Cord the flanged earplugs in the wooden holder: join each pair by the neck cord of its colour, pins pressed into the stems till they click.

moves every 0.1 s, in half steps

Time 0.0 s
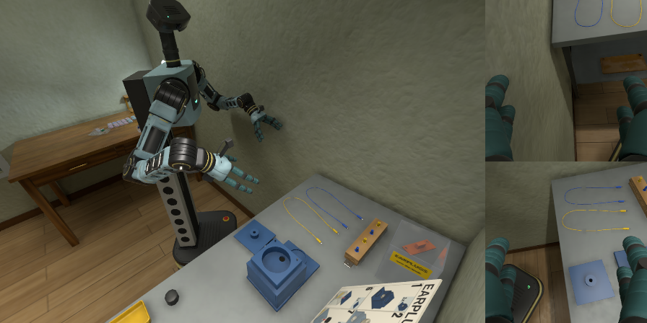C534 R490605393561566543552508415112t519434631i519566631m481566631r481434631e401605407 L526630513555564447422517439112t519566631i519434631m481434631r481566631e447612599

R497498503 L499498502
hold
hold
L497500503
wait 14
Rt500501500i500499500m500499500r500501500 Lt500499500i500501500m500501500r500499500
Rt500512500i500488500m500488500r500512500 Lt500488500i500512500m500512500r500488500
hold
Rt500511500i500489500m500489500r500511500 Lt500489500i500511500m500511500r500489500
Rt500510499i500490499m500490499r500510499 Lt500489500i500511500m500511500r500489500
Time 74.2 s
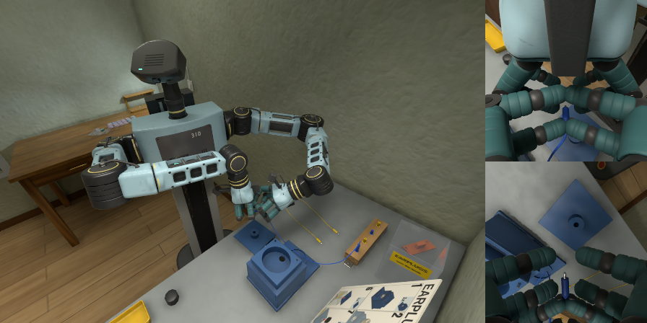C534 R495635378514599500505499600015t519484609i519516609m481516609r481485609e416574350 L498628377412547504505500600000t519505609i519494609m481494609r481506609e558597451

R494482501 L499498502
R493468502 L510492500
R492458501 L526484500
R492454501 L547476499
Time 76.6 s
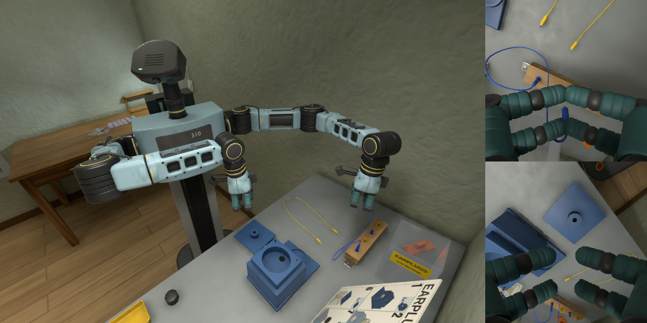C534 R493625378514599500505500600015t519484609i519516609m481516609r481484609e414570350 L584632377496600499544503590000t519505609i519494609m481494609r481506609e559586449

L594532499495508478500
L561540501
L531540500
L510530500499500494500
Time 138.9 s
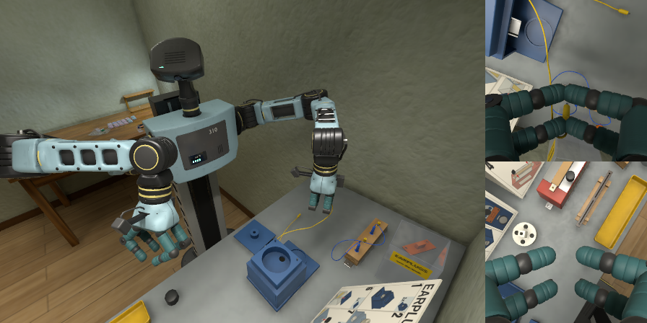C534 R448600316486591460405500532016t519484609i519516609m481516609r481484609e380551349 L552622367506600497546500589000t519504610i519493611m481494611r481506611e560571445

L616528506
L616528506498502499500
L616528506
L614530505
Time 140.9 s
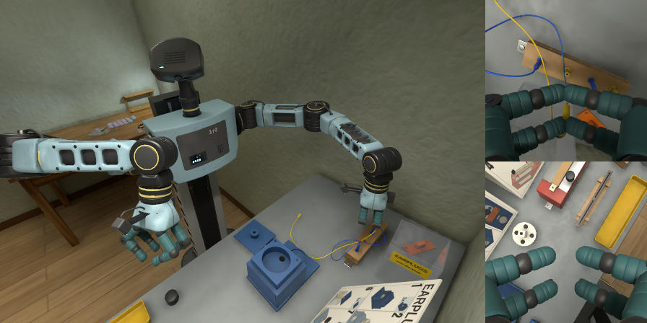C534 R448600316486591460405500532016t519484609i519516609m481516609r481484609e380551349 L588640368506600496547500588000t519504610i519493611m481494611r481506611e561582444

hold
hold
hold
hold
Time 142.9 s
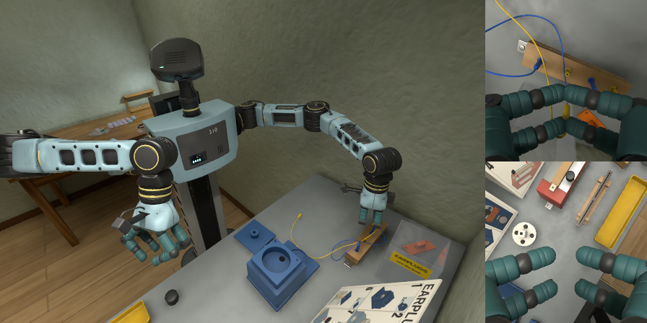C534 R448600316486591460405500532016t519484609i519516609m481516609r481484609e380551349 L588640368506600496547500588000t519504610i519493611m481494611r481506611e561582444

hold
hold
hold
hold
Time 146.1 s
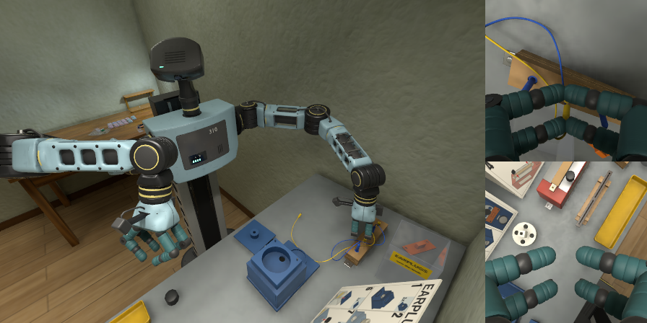C534 R448600316486591460405500532016t519484609i519516609m481516609r481484609e380551349 L586657369508599488547507588000t519504610i519493611m481494611r481506611e564588449

hold
hold
hold
L499502502
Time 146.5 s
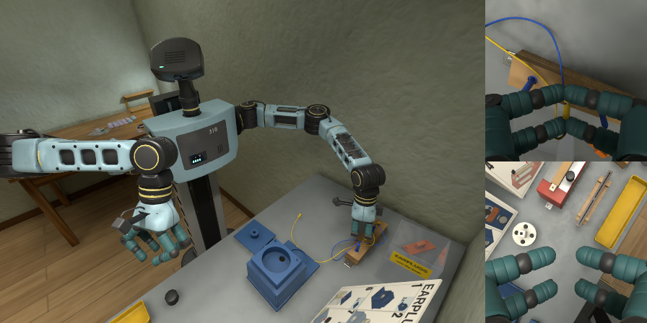C534 R448600316486591460405500532016t519484609i519516609m481516609r481484609e380551349 L586657369508599488547507588000t519504610i519493611m481494611r481506611e564588449

hold
L499504502
L499504502
L497506503
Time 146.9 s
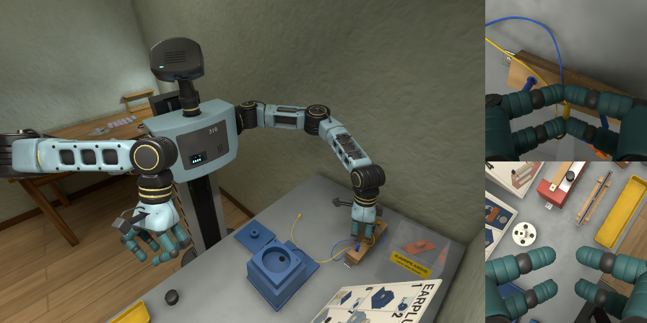C534 R448600316486591460405500532016t519484609i519516609m481516609r481484609e380551349 L586657369508599488547507588000t519504610i519493611m481494611r481506611e564588449

L497506503
L497508503
L500510503
L500512503
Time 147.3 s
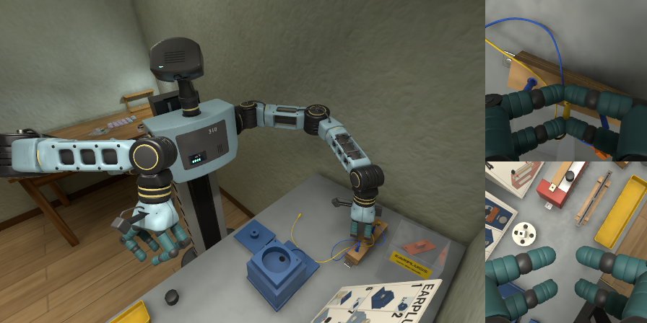C534 R448600316486591460405500532016t519484609i519516609m481516609r481484609e380551349 L586657369508599488547507588000t519504610i519493611m481494610r481506610e564588449

L500514503
L500516503
L502500501500500500500
L502500501
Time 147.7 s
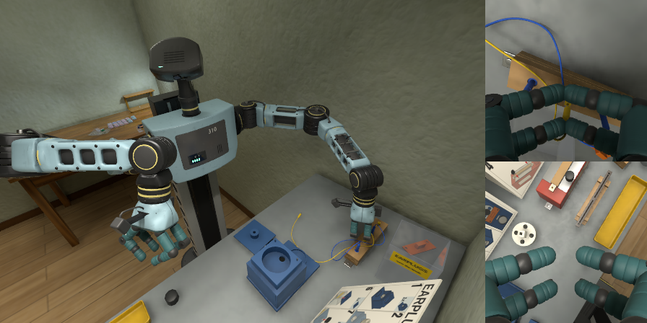C534 R448600316486591460405500532016t519484609i519516609m481516609r481484609e380551349 L586658369509599488547507588000t519504610i519493611m481494610r481506609e564588449

hold
hold
hold
hold
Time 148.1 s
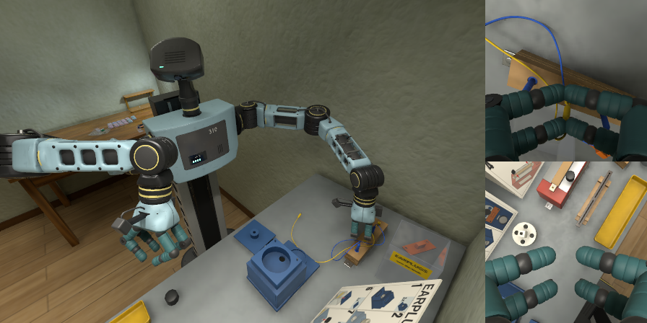C534 R448600316486591460405500532016t519484609i519516609m481516609r481484609e380551349 L586657369509599488547507588000t519504610i519493611m481494610r481506610e564588449

hold
hold
hold
hold
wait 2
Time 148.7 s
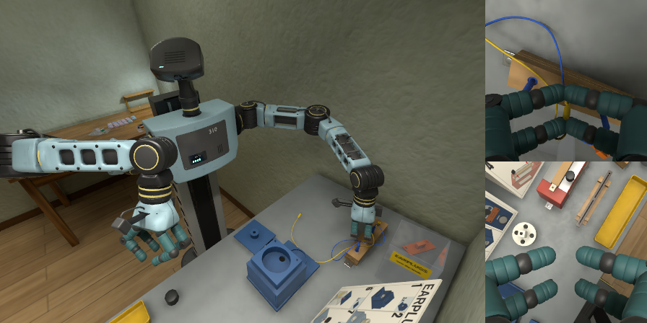C534 R448600316486591460405500532016t519484609i519516609m481516609r481484609e380551349 L586657369509599488547507588000t519504610i519493611m481494610r481506610e564588449

hold
hold
hold
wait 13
L500500503500500503500
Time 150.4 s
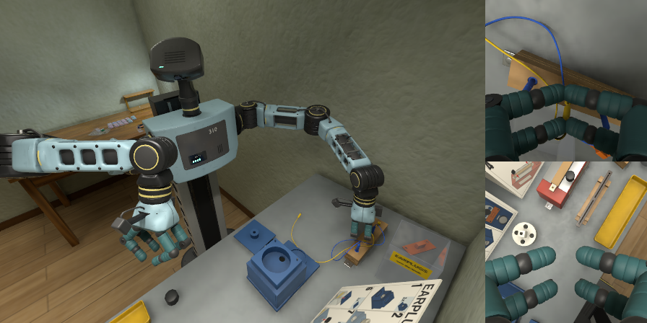C534 R448600316486591460405500532016t519484609i519516609m481516609r481484609e380551349 L586657369509599488547507588000t519504610i519493611m481494610r481506610e564588449

L499496504
L497494503
L499494502
L499494502
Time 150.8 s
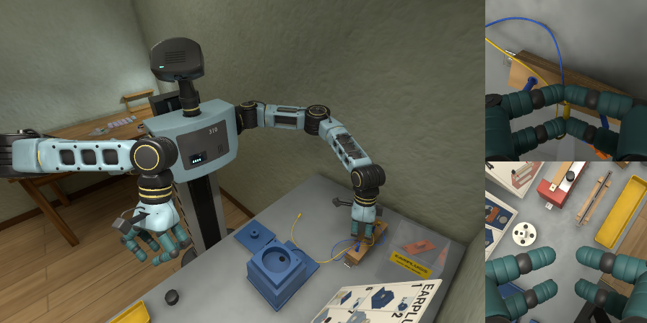C534 R448600316486591460405500532016t519484609i519516609m481516609r481484609e380551349 L586657369507599488547507588000t519504610i519493611m481494610r481506610e564588449

hold
hold
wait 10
L497500503
L495502503
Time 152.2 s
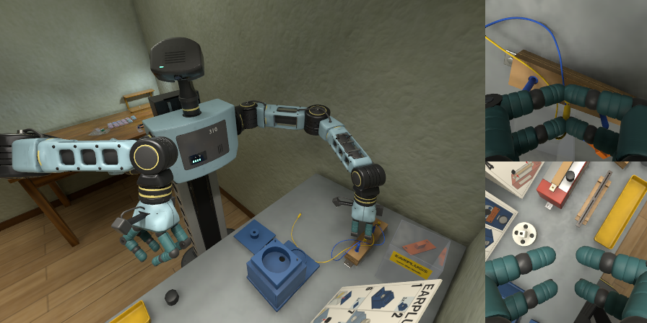C534 R448600316486591460405500532016t519484609i519516609m481516609r481484609e380551349 L586657369507599488547507588000t519504610i519493611m481494611r481506610e564588449

L495504503
L497504503
L499506502
L500506503
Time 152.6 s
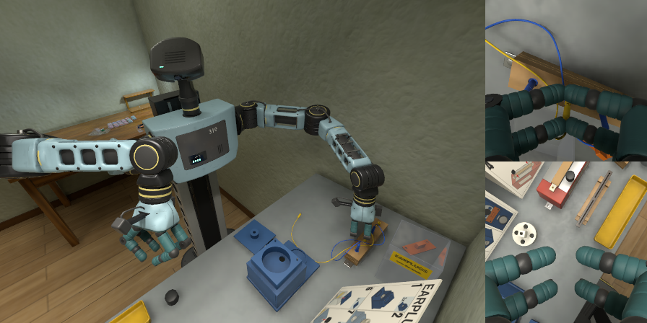C534 R448600316486591460405500532016t519484609i519516609m481516609r481484609e380551349 L586657369507599488547507588000t519504610i519493611m481494611r481506610e564588450

L500508503
L500508503
L500510503
L500510503
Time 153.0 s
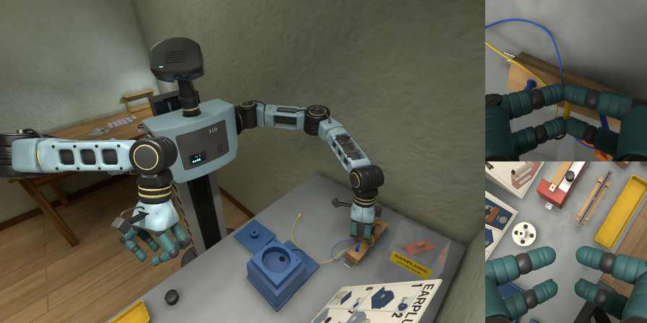C534 R448600316486591460405500532016t519484609i519516609m481516609r481484609e380551349 L586658370508599488547507588000t519504610i519493611m481494610r481506610e564589450

L500510503
L500512503
L500512503
L500512503
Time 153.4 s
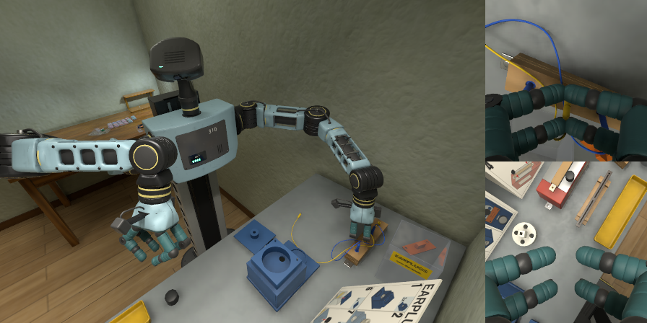C534 R448600316486591460405500532016t519484609i519516609m481516609r481484609e380551349 L586659370508599488547507588000t519504610i519493611m481494610r481506610e564589449

L499508502
L499510502
hold
L502500501500500500500
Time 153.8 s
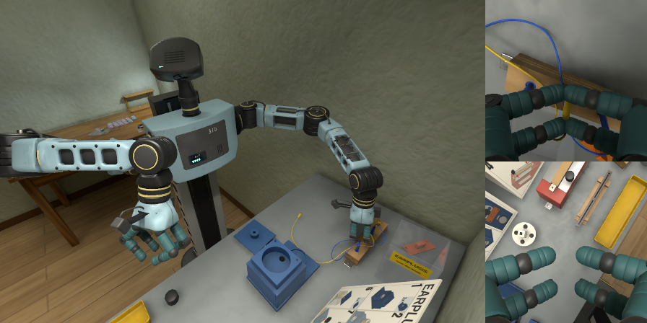C534 R448600316486591460405500532016t519484609i519516609m481516609r481484609e380551349 L586659369508599487547507588000t519504610i519493611m481494610r481506610e564589449

hold
L500500503
hold
hold
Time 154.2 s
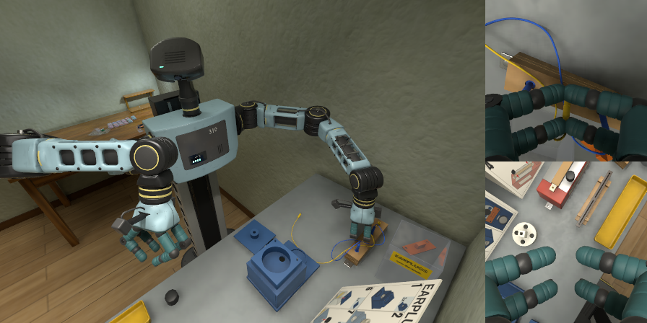C534 R448600316486591460405500532016t519484609i519516609m481516609r481484609e380551349 L586659369508599487547507588000t519504610i519493611m481494610r481506610e564589450

hold
hold
hold
hold
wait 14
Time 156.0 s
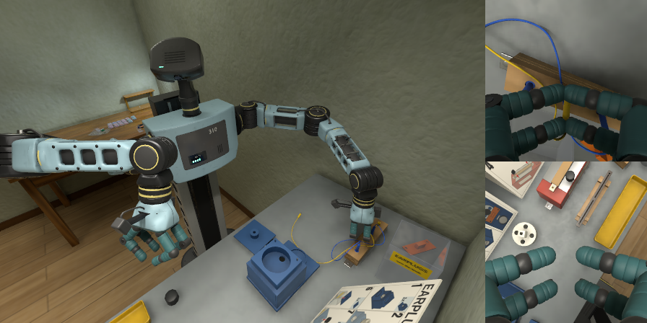C534 R448600316486591460405500532016t519484609i519516609m481516609r481484609e380551349 L586659370508599488547507588000t519504610i519493611m481494610r481506610e564589450

hold
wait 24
R505502507500494500500 L499500502502500501500t500497497i500506495m500505496r500495496
R514506511500488500500 Lt500503498i500499497m500499498r500502498
R523510519500480500500 L499496502t500510499i500491498m500491499r500510499
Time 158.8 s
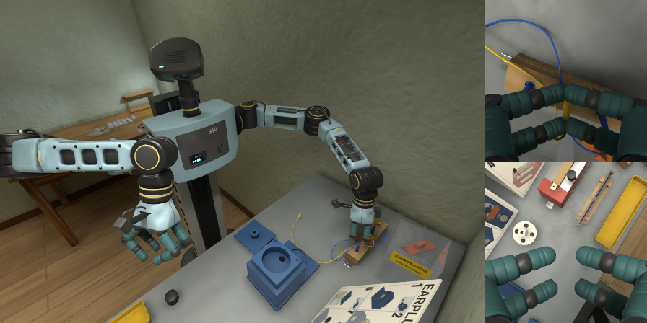C534 R449600316487591460405500530016t519484609i519516609m481516609r481484609e380551349 L586659370508599488547507588000t519505610i519493611m481494610r481506610e564589449

R531514525500474500500 L499490502t500513499i500488498m500487499r500513499
R540518533498466499500 L499476502t500512500i500489500m500488500r500513500
R548522539498458499500 L497462503t500507500m500493500r500507500
R554524541498452499500 L488444508i500497500
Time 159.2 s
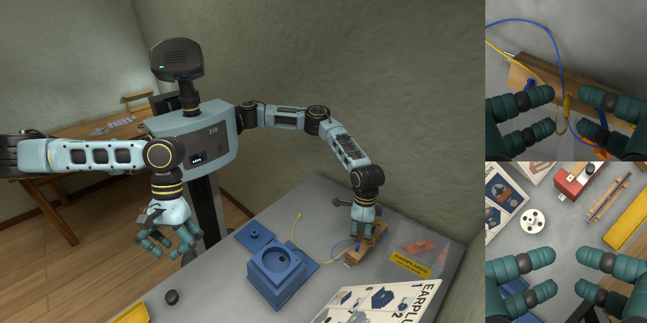C534 R455603321494591458401500513016t519484609i519516609m481516609r481484609e382551348 L586656370508599488547507588020t519518609i519482609m481482609r481519609e564588450

R557526544498450499500 L476430514500500503500
R558526546498450499500e523496493 L457420522503494513500
R558526546498450499500e525496494 L443416529507490526500
R558526546500450500500e526498493 L436418531510484539500
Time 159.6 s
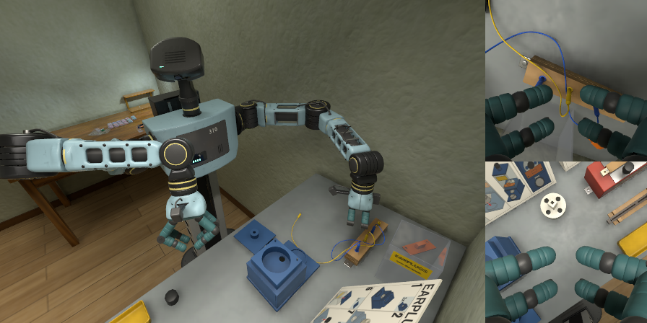C534 R465607327505590457401499486016t519484609i519516609m481516609r481484609e385550347 L580645372503599489544509589022t519519609i519481609m481481609r481519609e565584454

R558526546501448498500e528500491 L438424532510482544500
R559524548500448497500 L441432529511482547500
R558526549500448497500 L445436527512482548500
R557526551500450497500 L449438525512482548500
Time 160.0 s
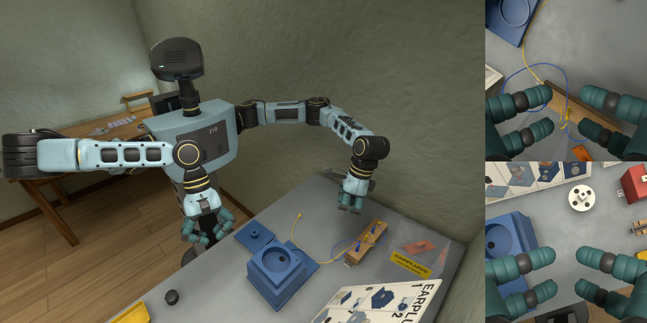C534 R475611335517590460409499459016t519484609i519516609m481516609r481484609e390550346 L571634377480598493532513594022t519519609i519481609m481481609r481519609e565582456

R557526551500450497500 L451438525512480548500
R557526551500450497500 L454440525512480548500
R557526551500448497500 L454442525512480548500
R555526550500448497500 L456442523511482550500
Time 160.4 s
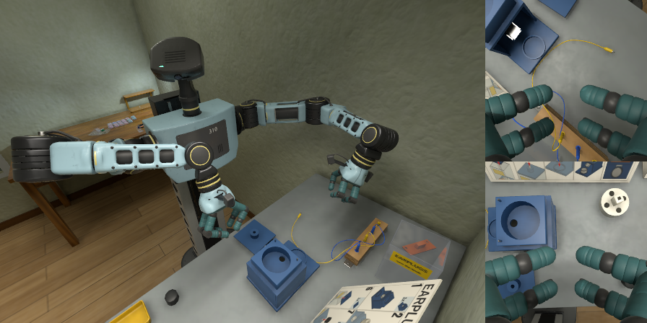C534 R484616343528590466424499436016t519484609i519516609m481516609r481484609e396551344 L563624381456590496518514597022t519519609i519481609m481481609r481519609e566582457

R555526550500448497500e538508492 L456442523511482550500e501500506
R555524550500450497500 L455440520511482550500
R555524552500450497500 L456438516512480548500
R554524551500450497500 L457434509512480548500
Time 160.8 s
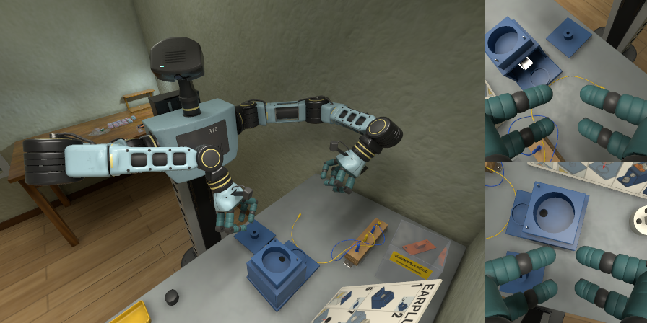C534 R494620351537589474444499417016t519484609i519516609m481516609r481484609e402552343 L555614384435575495504511599022t519519609i519481609m481481609r481519609e566582459

R553526553500448497500 L458430497512480548500
R553526553501448496500 L464424478512480548500
R553526553503448497500 L469422462511482547500
R551526551503450497500 L477426446507486539500
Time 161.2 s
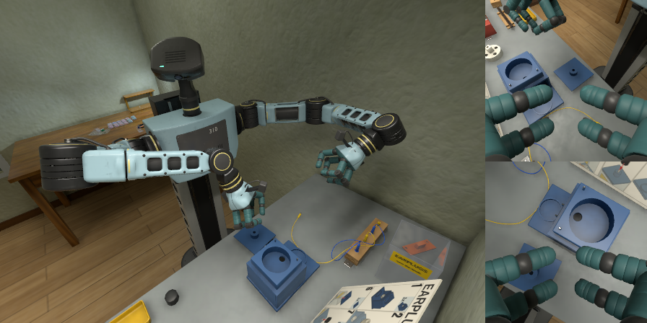C534 R503624360543589486470499405016t519484609i519516609m481516609r481484609e410555341 L550602381418557491491504600022t519519609i519481609m481481609r481519609e566582457

R551526551500450497500 L482434439506490528500
R550526553500450497500e548524498 L485444442502494517500
R548526552500450497500e550526499 L488456452501496508500
R548526552501450496500e550530499 L491472470
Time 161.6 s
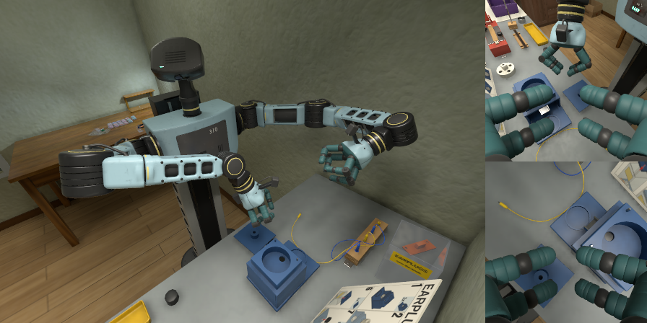C534 R511629368545589498497500400016t519484609i519516609m481516609r481484609e418559341 L548593372412547489487500599022t519519609i519481609m481481609r481519609e562581446

R547526553501450496500
R549526555501448496500
R547526553500448497500
R547524553503450497500
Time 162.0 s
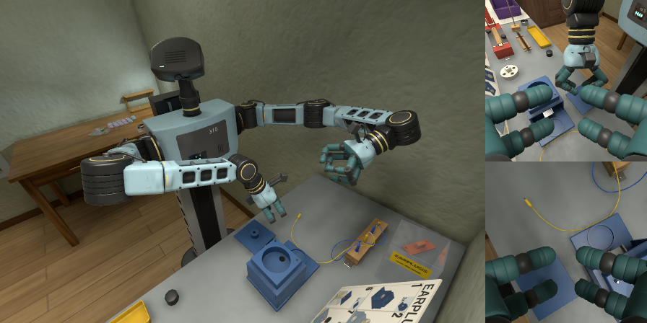C534 R519633377545589512525500403016t519484609i519516609m481516609r481484609e426565341 L547591370412546488486500599022t519519609i519481609m481481609r481519609e561580444

R545526552503450497500
R545526552503450497500
R544526551501450496500
R544526551500450497500
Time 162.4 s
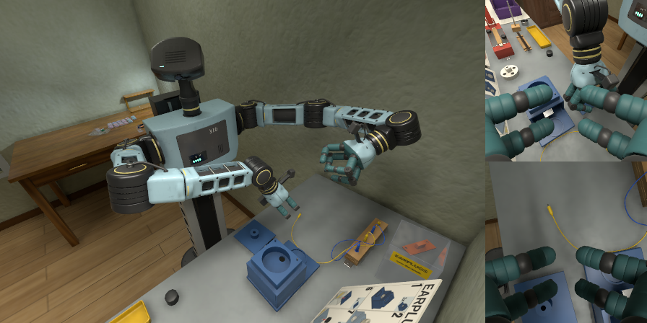C534 R527637386540588524551500414016t519484609i519516609m481516609r481484609e435573343 L547591370412546488486500599022t519519609i519481609m481481609r481519609e561580444

R542528550500450497500
R543530552501452498500
R542536550503456497500
R539550544503470497500
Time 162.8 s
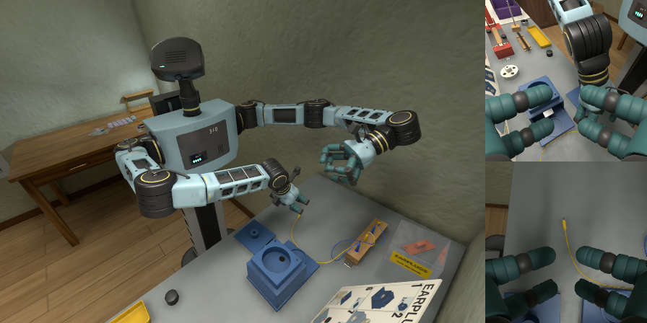C534 R534642394533588535572501431016t519484609i519516609m481516609r481484609e445581348 L547591370412546488486500599022t519519609i519481609m481481609r481519609e561580444

R532562536
R522562523500494497500
R508554512
R502536504498500499500
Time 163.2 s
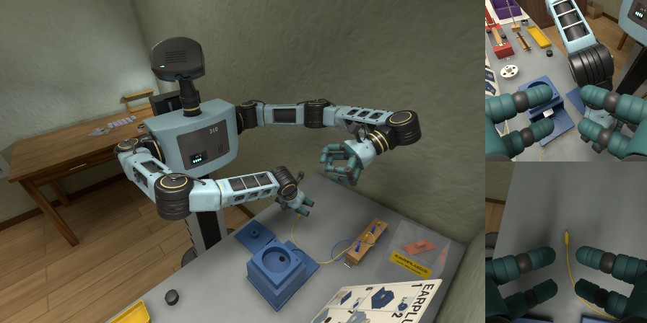C534 R538652399530587538577501437016t519484609i519516609m481516609r481484609e451588352 L547591370412546488486500599022t519519609i519481609m481481609r481519609e561580444

hold
R497506500
hold
hold
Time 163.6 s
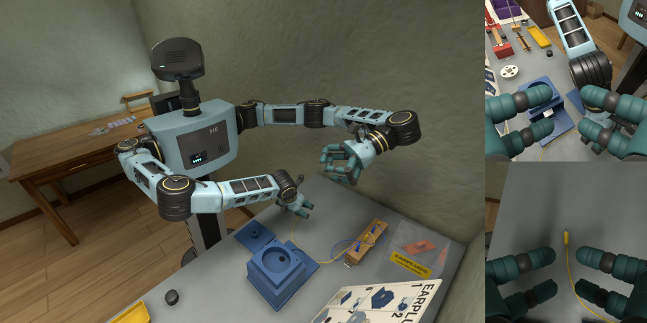C534 R539654399531587537577500437016t519484609i519516609m481516609r481484609e451590353 L547591370412546488486500599022t519519609i519481609m481481609r481519609e561580444

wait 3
R496498499
R494498498 L494500501
hold
hold
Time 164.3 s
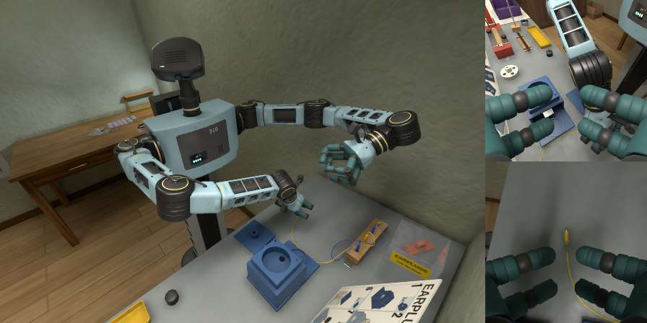C534 R538654399531587537577500436016t519484609i519516609m481516609r481484609e451590352 L547591370412546488486500599022t519519609i519481609m481481609r481519609e561580444

hold
L496498502
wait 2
R506510512
R518522525
R533540545500498500500
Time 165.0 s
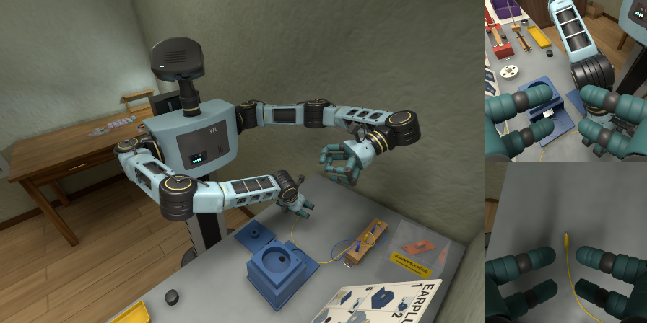C534 R540656401531588537577500437016t519484609i519516609m481516609r481484609e452590354 L547591370412546488486500599022t519519609i519481609m481481609r481519609e561580444

R543554558
R543560558
R535560549
R520554532500500497500
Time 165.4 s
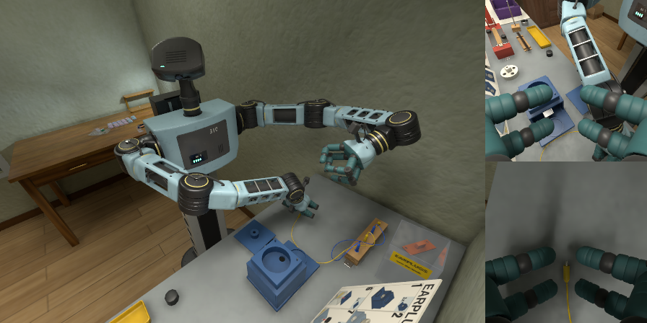C534 R547666409529588538578501437016t519484609i519516609m481516609r481484609e460597363 L547591370412546488486500599022t519519609i519481609m481481609r481519609e561580444

R509546518
R502530507
hold
hold
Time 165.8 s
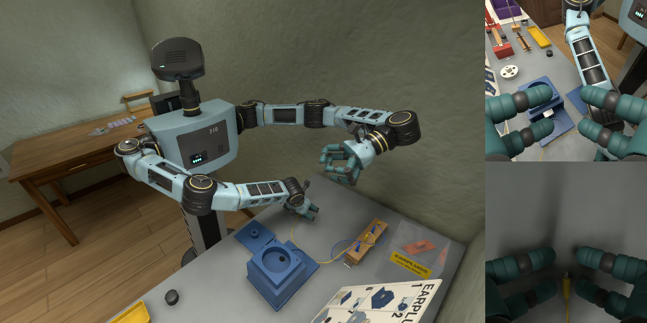C534 R548671410530587538578500437016t519484609i519516609m481516609r481484609e461601367 L547591370412546488486500599022t519519609i519481609m481481609r481519609e561580444

hold
hold
R496500502
R497504500
R497508500
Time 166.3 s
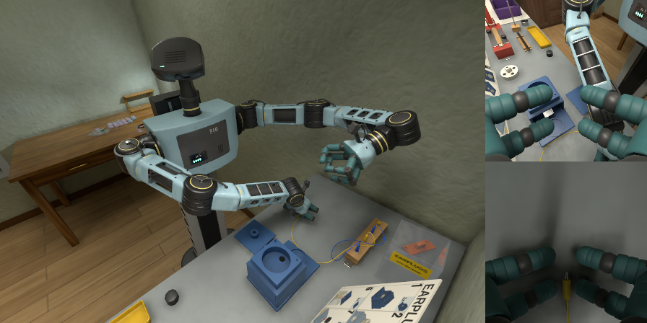C534 R548671410530587538578500437016t519484609i519516609m481516609r481484609e461601367 L547591370412546488486500599022t519519609i519481609m481481609r481519609e561580444

R497512500
R497514500
R497498500
Rm500501501
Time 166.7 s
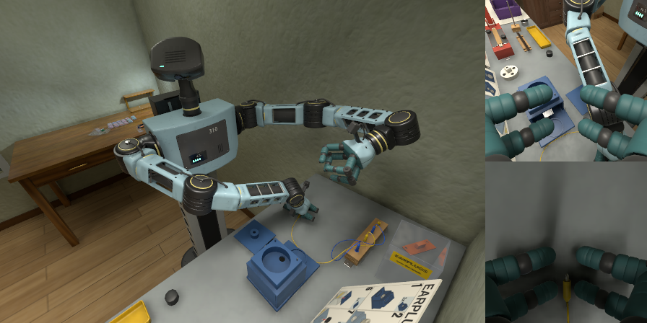C534 R548672411530588538578500437016t519484609i519516609m481515608r481485608e461602368 L547591370412546488486500599022t519519609i519481609m481481609r481519609e561580444

Rr500499502
Rm500501502
hold
Rm500501501
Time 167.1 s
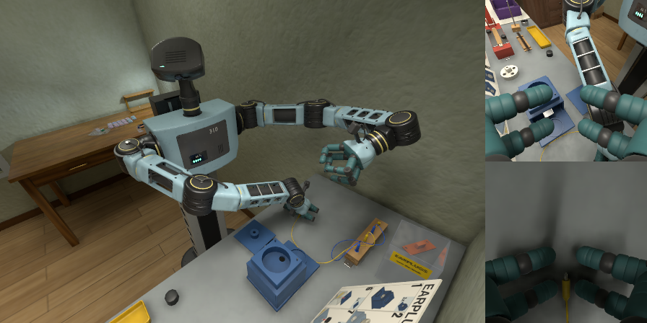C534 R548672410530587538578500437016t519484609i519516609m481516609r481484609e461601367 L547591370412546488486500599022t519519609i519481609m481481609r481519609e561580444

Rt500505500i500495500m500495500r500505500
hold
Rt500505500i500495500m500495500r500505500
Rt500505500i500495500m500495500r500505500
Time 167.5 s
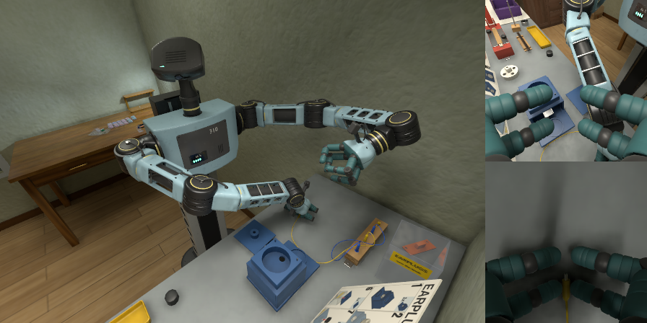C534 R548672410530587538578500437006t519489609i519512609m481511609r481489609e461601367 L547591370412546488486500599022t519519609i519481609m481481609r481519609e561580444

Rt500505500i500495500m500495500r500505500
Rt500505500i500495500m500495500r500505500
Rt500505500i500495500m500501500r500499500
Rt500500499i500499498m500498498r500502498
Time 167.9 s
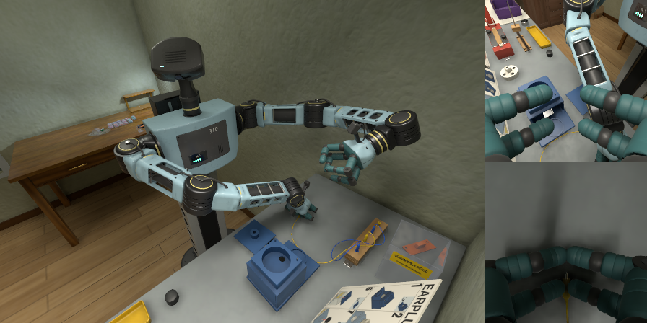C534 R548671410530587538578500437000t519494610i519507610m481509610r481490610e461601367 L547591370412546488486500599022t519519609i519481609m481481609r481519609e561580444

R497498500t500501498i500497497m500496497r500504497
Rt500499498i500499498m500497498r500503498
R494494501t500500499
hold
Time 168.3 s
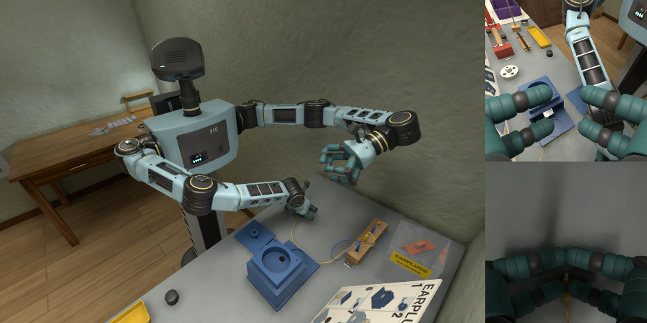C534 R548671410530587538578500437000t519493608i519507608m481509609r481491609e461601367 L547591370412546488486500599022t519519609i519481609m481481609r481519609e561580444

R496494502
Rt500502499i500498498m500496497r500504497
R497496500
R497496500t500501500i500500499m500498499r500502499
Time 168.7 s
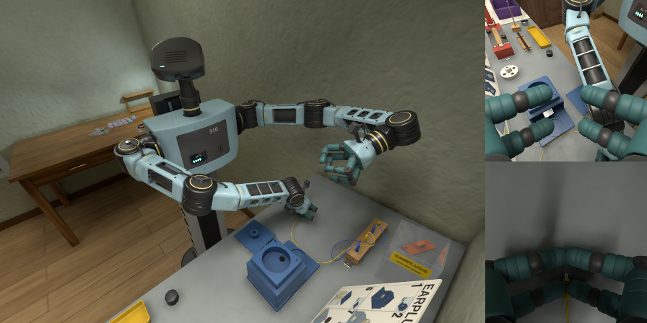C534 R548671410530587538578500437000t519493608i519507608m481508609r481492608e461601367 L547591370412546488486500599022t519519609i519481609m481481609r481519609e561580444

R497494500m500498499r500502499
Ri500499500m500498500
R497494500r500502499
Rt500501499i500497499m500497499
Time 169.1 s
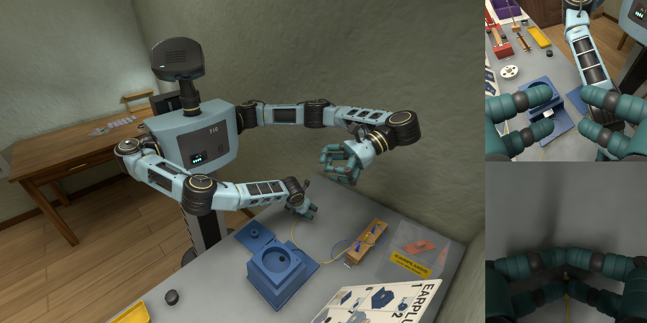C534 R548670410530587538578500437000t519493608i519507608m481507609r481492608e461601367 L547591370412546488486500599022t519519609i519481609m481481609r481519609e561580444

R497492500i500498499m500499499
R497490500
R497490500t500501500i500499499r500502499
hold
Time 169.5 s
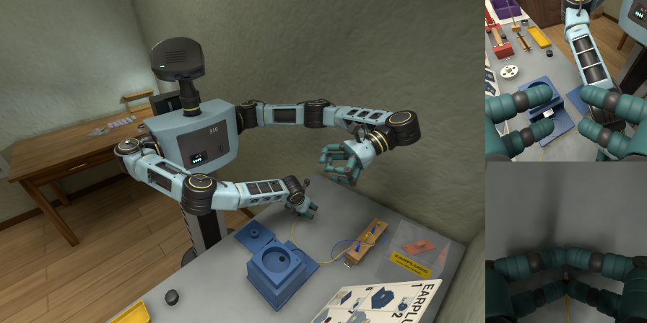C534 R548669410530587538578500437000t519493608i519507608m481507609r481493608e461600366 L547591370412546488486500599022t519519609i519481609m481481609r481519609e561580444

hold
hold
hold
R497486500
R497474500
